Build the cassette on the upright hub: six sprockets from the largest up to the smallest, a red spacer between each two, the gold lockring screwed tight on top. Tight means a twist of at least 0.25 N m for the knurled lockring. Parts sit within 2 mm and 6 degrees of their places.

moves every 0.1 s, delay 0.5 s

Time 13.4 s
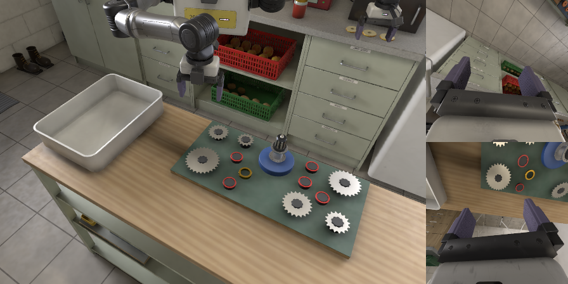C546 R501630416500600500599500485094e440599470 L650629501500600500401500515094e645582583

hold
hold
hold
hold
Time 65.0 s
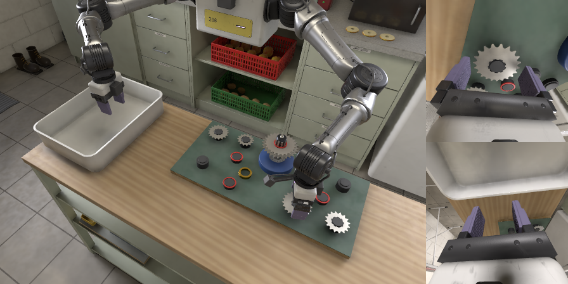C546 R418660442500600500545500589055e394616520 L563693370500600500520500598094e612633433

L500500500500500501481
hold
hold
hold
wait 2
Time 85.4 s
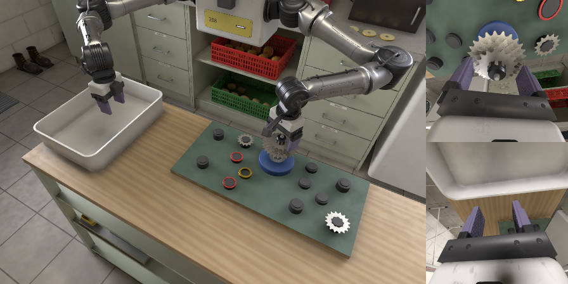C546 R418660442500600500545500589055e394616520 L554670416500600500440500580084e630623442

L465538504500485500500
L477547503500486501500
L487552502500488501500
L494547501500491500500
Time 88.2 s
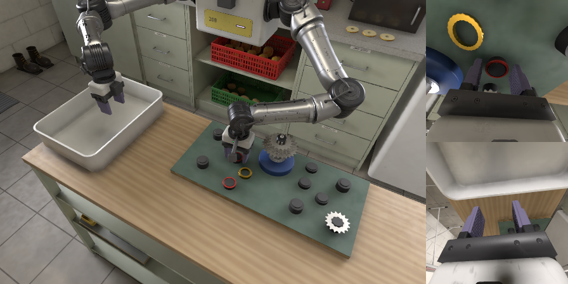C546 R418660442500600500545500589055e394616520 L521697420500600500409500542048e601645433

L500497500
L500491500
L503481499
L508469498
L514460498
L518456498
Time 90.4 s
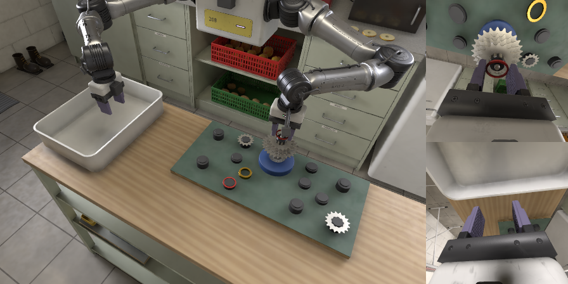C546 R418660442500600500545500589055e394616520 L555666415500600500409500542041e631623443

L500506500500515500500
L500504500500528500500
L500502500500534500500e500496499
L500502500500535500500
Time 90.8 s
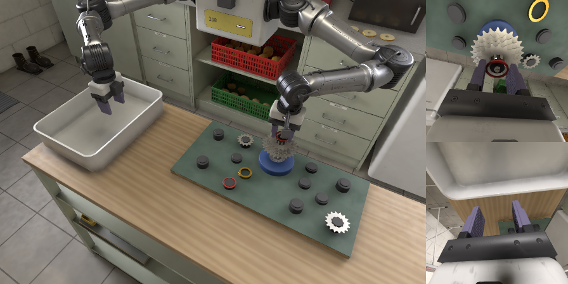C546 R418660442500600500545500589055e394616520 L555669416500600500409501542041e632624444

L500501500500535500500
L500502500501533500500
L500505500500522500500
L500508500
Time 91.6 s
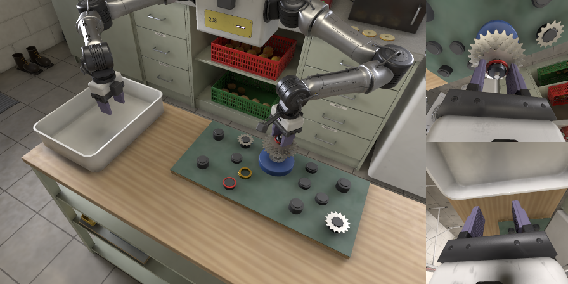C546 R418660442500600500545500589055e394616520 L555672415500600500465500594041e632623444

L500500500500500500539
L500499500
L500498500
hold
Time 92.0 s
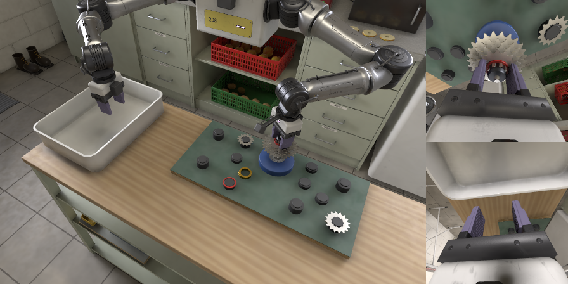C546 R418660442500600500545500589055e394616520 L555674415500600500466500594041e632624444

L500498500
L500497500
L500492500
L501486499
L506476491
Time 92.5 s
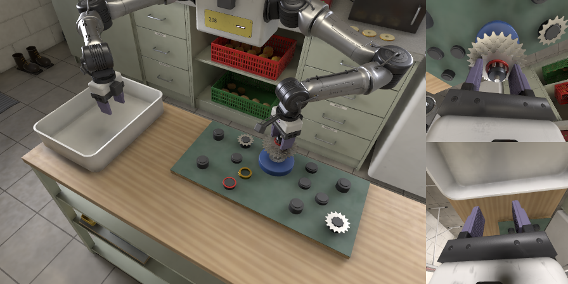C546 R418660442500600500545500589055e394616520 L555673415500600500466500594060e632624444

L511470480500499500500
L518474467
L523484457
L527494452500499500500
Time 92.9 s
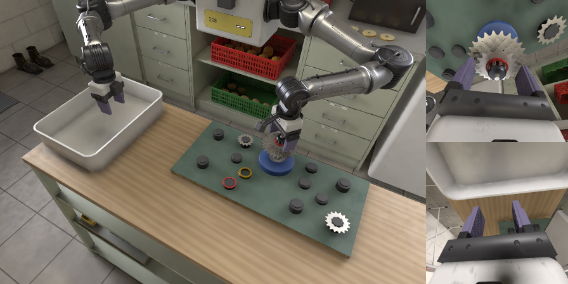C546 R418660442500600500545500589055e394616520 L555670415500600500466500594080e632623443

L527501452
L527510453
L526516453499499500500
L525523456
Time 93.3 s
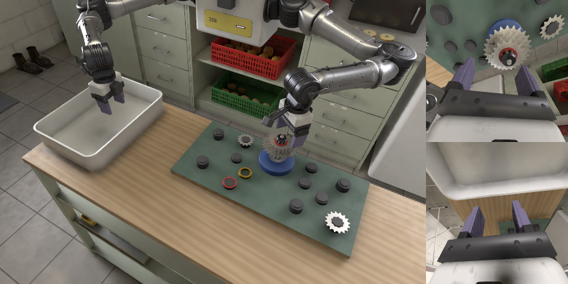C546 R418660442500600500545500589055e394616520 L560661405500600500465500594080e633620444

L523529458e485508490
L522534460500499499500e481509488
L521536462
L519539465
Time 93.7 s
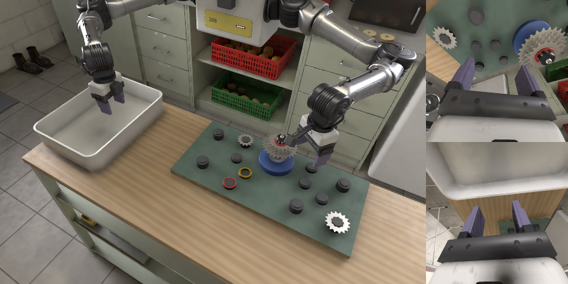C546 R418660442500600500545500589055e394616520 L573663383499600500464499593080e630621442

L518539469499499499500
L513532476
L509522483
L505512491
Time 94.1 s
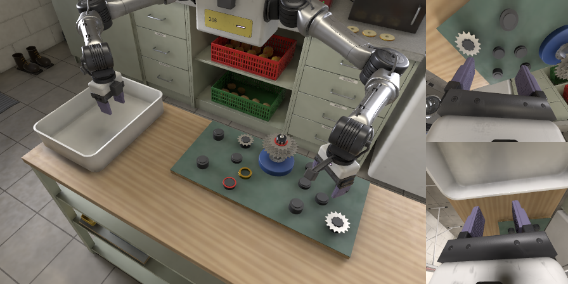C546 R418660442500600500545500589055e394616520 L581674368500600501462499593080e622625437

L502505497499500500500
hold
hold
L499506499
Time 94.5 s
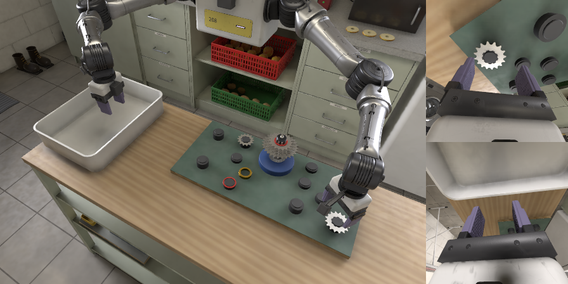C546 R418660442500600500545500589055e394616520 L588688356500600501462499592080e612630433

L499513499
L499515500
L499512501
L500506500
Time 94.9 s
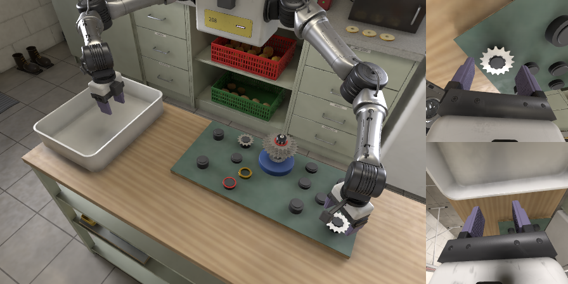C546 R418660442500600500545500589055e394616520 L589690355500600500462500592080e612631432

hold
hold
hold
L500500500500500500475
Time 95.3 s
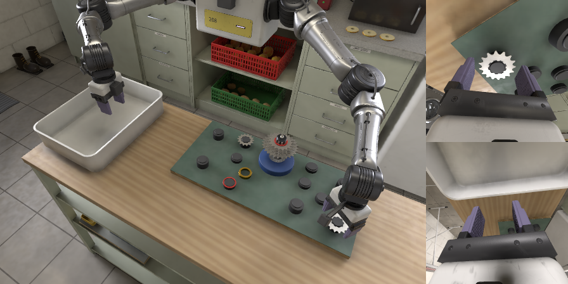C546 R418660442500600500545500589055e394616520 L589694355500600500462500592080e610633432

hold
L500500500
hold
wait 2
L500499500
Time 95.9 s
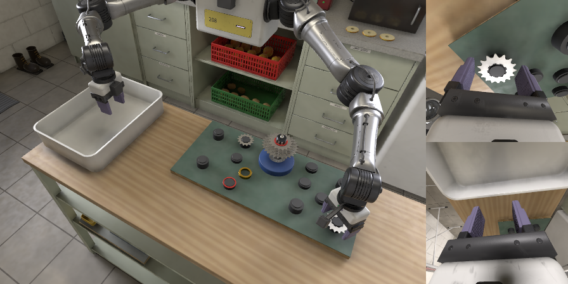C546 R418660442500600500545500589055e394616520 L589695355500600500462500592080e609633432

L500494500
L499487502
L494477511
L488469522
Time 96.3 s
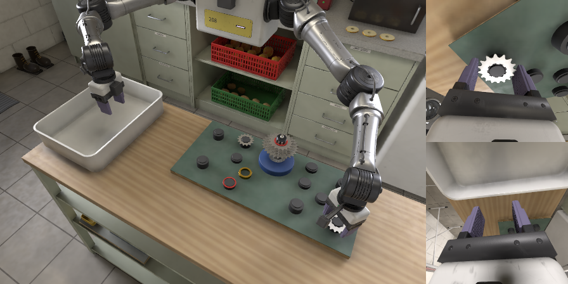C546 R418660442500600500545500589055e394616520 L589695355500600500462500592066e610633432

L484464530500499500500
L482463533
L480463535e523482511
L479465536
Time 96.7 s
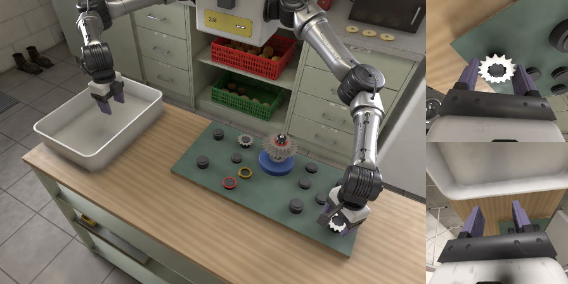C546 R418660442500600500545500589055e394616520 L588691355500600500462500592066e613631433

L478469539501499500500
L477474542
L475480544
L474485546501499501500
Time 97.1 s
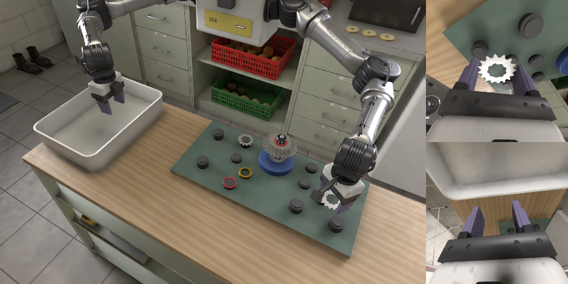C546 R418660442500600500545500589055e394616520 L581677368500600499461501592066e625625439

L474492547
L474498547
L473504547
L475509544501499500500
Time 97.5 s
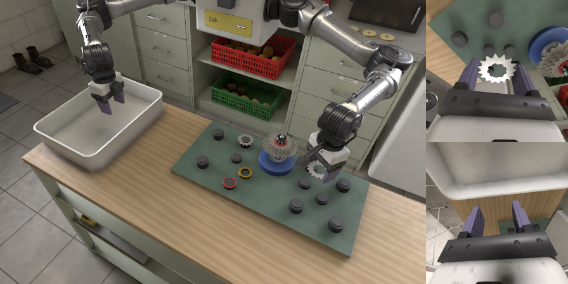C546 R418660442500600500545500589055e394616520 L572664384501600499460501592066e631620442

L482514532
L489515518
L495510507
hold
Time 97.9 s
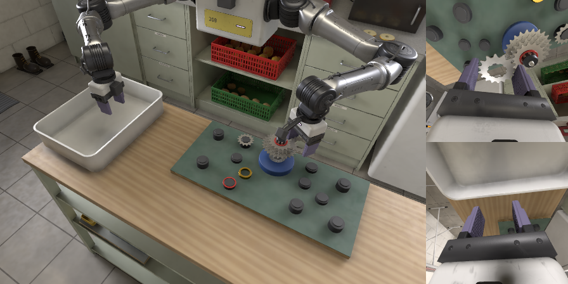C546 R418660442500600500545500589055e394616520 L561661404500600499459501591066e633620444

hold
hold
L500506500
L501511500
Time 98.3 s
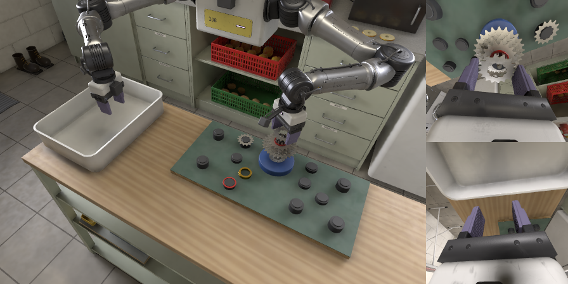C546 R418660442500600500545500589055e394616520 L555667415500600500458500591066e631623443

L501513500
L500510500
L500509500
L500509500
hold
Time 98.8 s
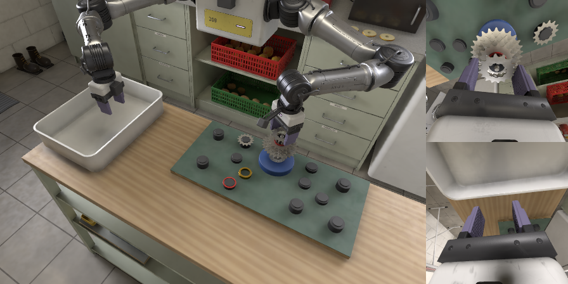C546 R418660442500600500545500589055e394616520 L555668415500600500458500591066e632623444

hold
hold
L500501500500500500510
hold
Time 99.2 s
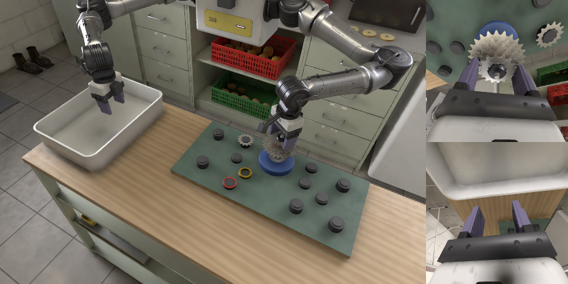C546 R418660442500600500545500589055e394616520 L555673415500600500458500591066e631624444

L500500500
hold
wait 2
L500499500
L500494500
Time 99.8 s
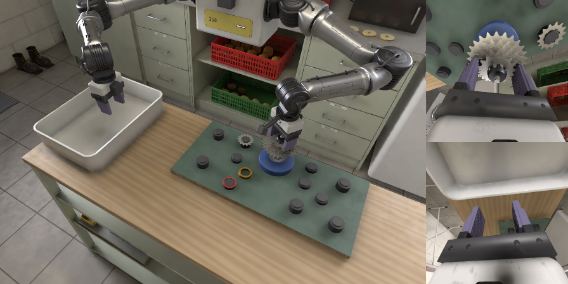C546 R418660442500600500545500589055e394616520 L555674415500600500458500591072e631625444

L498489499e498494497
L486487492
L471488483
L460494477
L456502475
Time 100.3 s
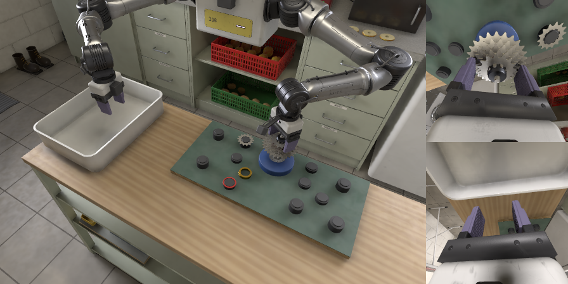C546 R418660442500600500545500589055e394616520 L555673415500600500458500591076e632624444

L457513477
L459522478
L462529479
L465532479
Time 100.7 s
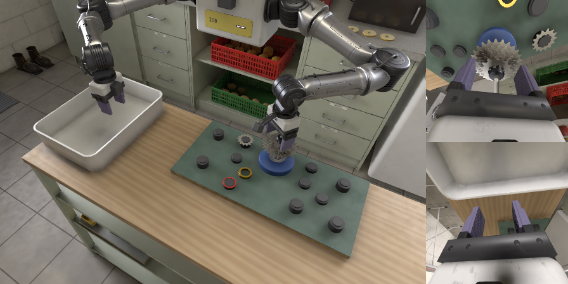C546 R418660442500600500545500589055e394616520 L547668411500600500458500591076e622626437

L468535481
L470534483
L477528488
L485519492
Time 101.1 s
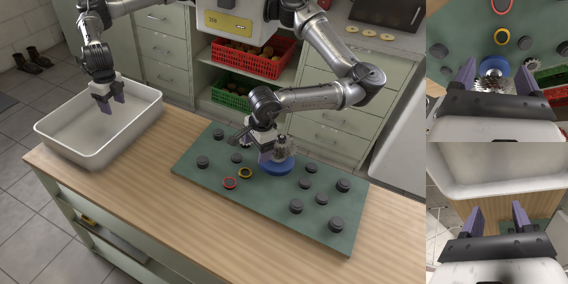C546 R418660442500600500545500589055e394616520 L529675401500600501458500591076e603634430

L494510495
L499504498
hold
hold
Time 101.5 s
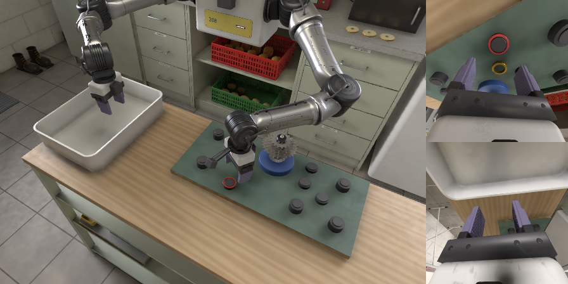C546 R418660442500600500545500589055e394616520 L516688393500600501458499591076e589640428

L500506500500500500478
L500512500
L500514501
L500511501e500501501
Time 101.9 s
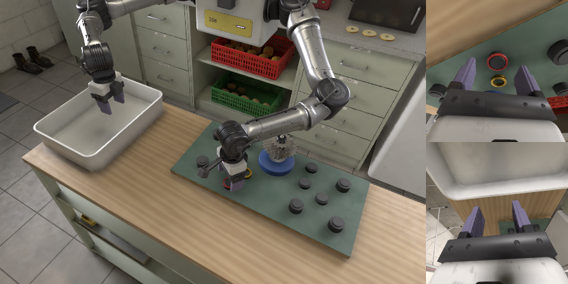C546 R418660442500600500545500589055e394616520 L513692392500600500458500591076e587641428

L500507500
hold
hold
hold
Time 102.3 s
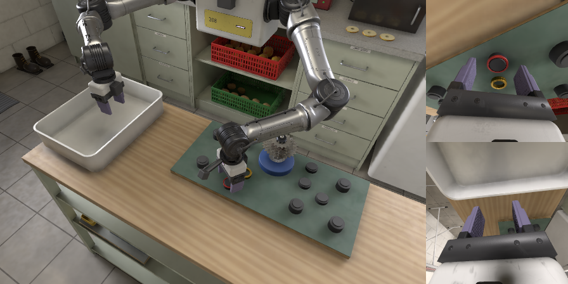C546 R418660442500600500545500589055e394616520 L513695392500600500458500591066e586643428

L500499500500500500475
hold
hold
hold
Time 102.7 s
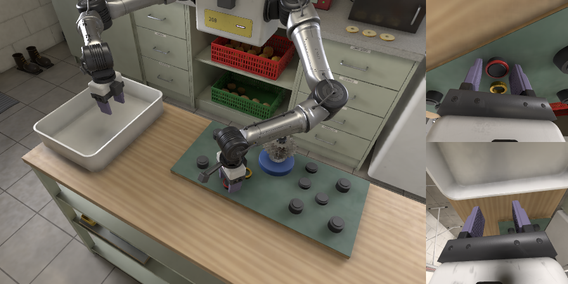C546 R418660442500600500545500589055e394616520 L513698392500600500458500591054e586643428

hold
hold
L500497500
L500492500
L506482503
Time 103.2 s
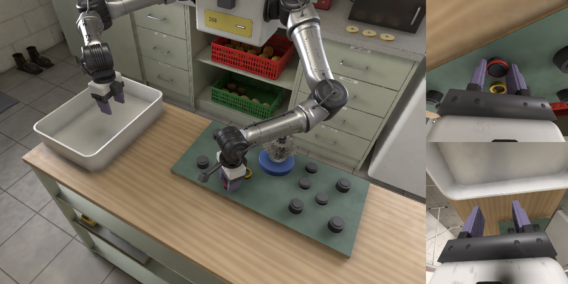C546 R418660442500600500545500589055e394616520 L513697392500600500458500591040e586643428

L517470510
L528462515
L533458518
L534457519
L535457520
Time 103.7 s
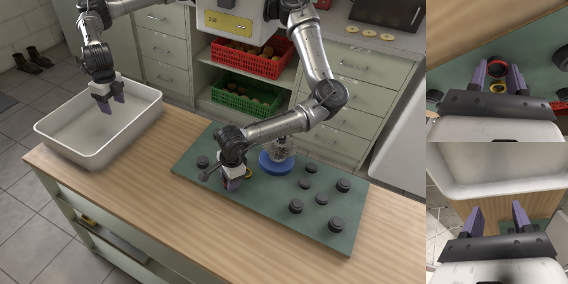C546 R418660442500600500545500589055e394616520 L513695392500600500458500591040e588641428

L537461521
L540465523
L544475524
L547489526
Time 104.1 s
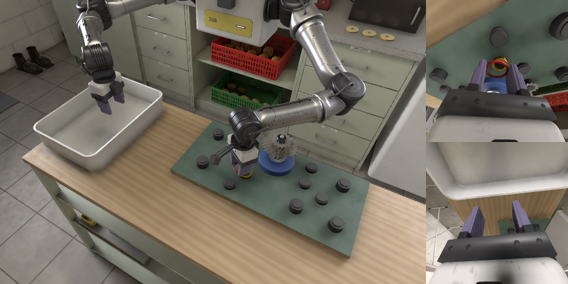C546 R418660442500600500545500589055e394616520 L525679398500600500458500591040e603634430

L539504523
L525514515
L511515506
L503508501
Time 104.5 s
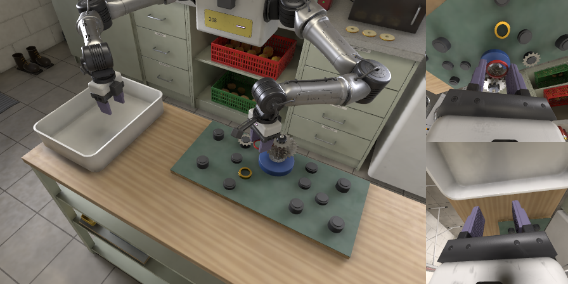C546 R418660442500600500545500589055e394616520 L541663407500600499458500591040e620626436

hold
hold
L500505500
L500509500
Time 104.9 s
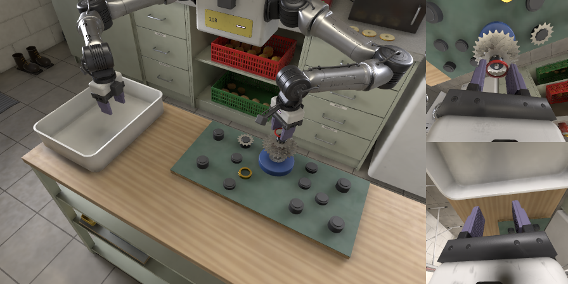C546 R418660442500600500545500589055e394616520 L555665415500600500458500591040e631623443

L499511500
L500509500500502500500e501498500
L500506500500515500500
L500503500499528500500
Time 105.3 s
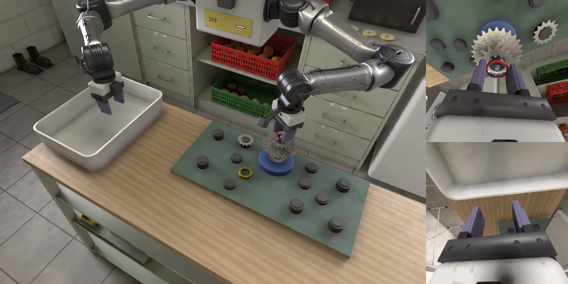C546 R418660442500600500545500589055e394616520 L555667415500600500458500591040e631623443

L499502500500535500500
L500502500500535500500
L500502500500535500500
L500502500500533500500
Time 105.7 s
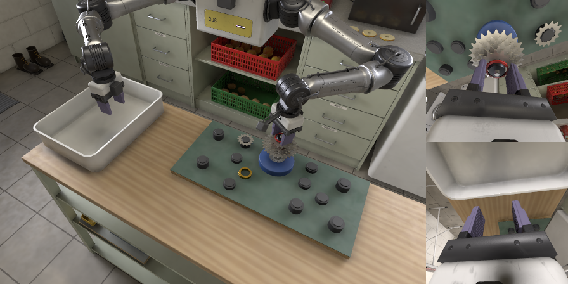C546 R418660442500600500545500589055e394616520 L555671415500600500461500592040e631623443

L500503500500521500500
L500503500500509500500
hold
hold
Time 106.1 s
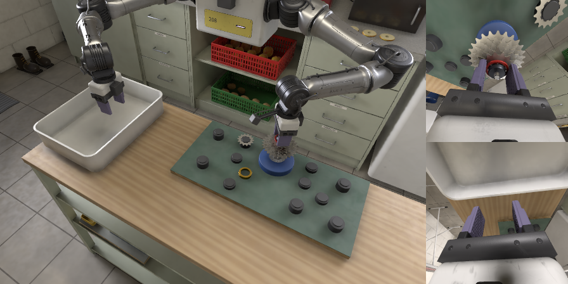C546 R418660442500600500545500589055e394616520 L555672415500600500510500600040e631623443

L500501500500500500532
L500500500
L500499500
hold
